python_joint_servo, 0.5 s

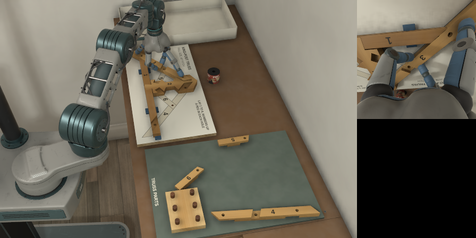R joints -21 -49 59 46 6 73 16, 417 558 42, 4 2 -100, 66 75 4, 20, tips 0 -21 156, 116 0 145, 0 18 155, -117 0 144. Torso joints 584. Base. Camera 473 -749 1115, 1 68 -73, 100 -3 -2
arm.servo_j([-0.364, -0.849, 1.027, 0.798, 0.101, 1.282, 0.271])
arm.gripper.move(0.020)
arm.move_thumb(0.000, -0.021, 0.156)
arm.move_index(0.116, 0.000, 0.145)
arm.move_middle(0.000, 0.018, 0.155)
arm.move_ring(-0.117, 0.000, 0.144)
torso.move(0.584)
base.move(0.000, 0.000, 0.000)

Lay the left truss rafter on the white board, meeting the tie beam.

arm.servo_j([-0.396, -0.772, 1.057, 0.753, -0.023, 1.326, 0.341])
arm.gripper.move(0.005)
arm.move_thumb(0.000, -0.005, 0.147)
arm.move_index(0.111, 0.000, 0.149)
arm.move_middle(0.000, -0.008, 0.138)
arm.move_ring(-0.110, 0.000, 0.148)
